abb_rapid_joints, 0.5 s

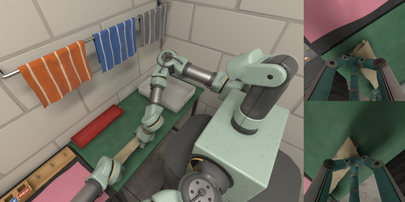R joints 98 0 -116 118 -138 82 97, 392 57 853, 30 6 -95, -95 -7 -31, 1, tips 0 -8 143, 8 5 144, -7 4 144. L joints 98 66 -123 139 -145 68 66, 385 261 852, 31 -16 -94, 95 5 30, 0, tips 0 9 143, 5 -5 143, -8 -5 143. Torso joints 347. Base. Camera 49 362 1625, 45 -53 -72, -78 -62 -3
T_ROB_R: MoveAbsJ [98.0,0.2,-116.4,118.5,-138.1,82.2,97.3], vmax, fine, tool0;
T_ROB_R: g_MoveTo 0.8;
T_ROB_R: Set_thumb [0.0,-8.4,143.0];
T_ROB_R: Set_index [7.5,4.6,143.7];
T_ROB_R: Set_middle [-6.7,4.2,143.7];
T_ROB_L: MoveAbsJ [97.8,65.7,-123.4,138.6,-144.8,67.8,66.1], vmax, fine, tool0;
T_ROB_L: g_MoveTo 0.3;
T_ROB_L: Set_thumb [0.0,8.5,142.6];
T_ROB_L: Set_index [5.3,-4.6,142.7];
T_ROB_L: Set_middle [-7.5,-4.7,143.3];
Set_torso [346.6];
Set_base [0.0,0.0,0.0];

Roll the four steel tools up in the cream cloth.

T_ROB_R: MoveAbsJ [96.9,-0.2,-117.8,118.9,-140.3,81.9,99.2], vmax, fine, tool0;
T_ROB_R: g_MoveTo 30.0;
T_ROB_R: Set_thumb [0.0,15.0,126.4];
T_ROB_R: Set_index [-23.0,-13.3,114.8];
T_ROB_R: Set_middle [24.1,-13.7,114.2];
T_ROB_L: MoveAbsJ [95.8,66.3,-123.7,138.3,-146.3,66.4,66.7], vmax, fine, tool0;
T_ROB_L: g_MoveTo 27.9;
T_ROB_L: Set_thumb [0.0,-13.9,127.0];
T_ROB_L: Set_index [-22.9,13.1,115.9];
T_ROB_L: Set_middle [22.0,13.3,115.5];
